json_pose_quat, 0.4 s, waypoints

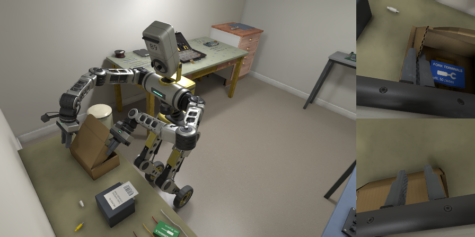R 621 -55 139, 29 0 -96, 0 -100 0, 28. L 502 94 114, 81 1 -59, 4 -100 3, 2. Base. Camera 816 751 843, -61 -51 -60, -68 72 8
{"right": {"position": [0.621, -0.055, 0.139], "rotation": [0.002, -0.989, 0.001, -0.146], "gripper": 0.028}, "left": {"position": [0.502, 0.094, 0.114], "rotation": [0.004, 0.892, 0.024, 0.452], "gripper": 0.002}, "base": [0.000, 0.000, 0.000]}

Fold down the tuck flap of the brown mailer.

{"right": {"position": [0.613, -0.015, 0.087], "rotation": [0.001, -0.989, 0.002, -0.150]}, "left": {"rotation": [0.005, 0.891, 0.025, 0.453], "gripper": 0.000}}
